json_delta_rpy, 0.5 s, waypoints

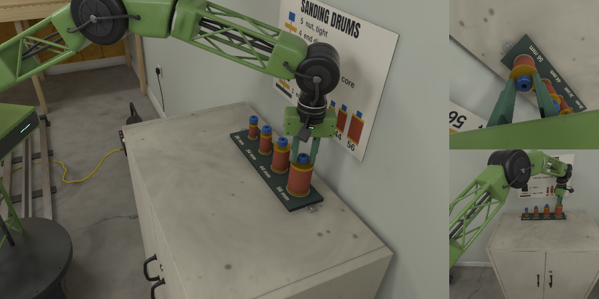R 1119 -75 103, 0 0 -100, -100 -8 0, 32. Base. Camera 1049 -810 656, -13 80 -59, 98 17 1

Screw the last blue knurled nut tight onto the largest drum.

{"arm": {"position": {"x": 0.0, "y": 0.0, "z": 0.1}, "rotation": {"roll": 0.0, "pitch": 0.0, "yaw": 42.7}}}
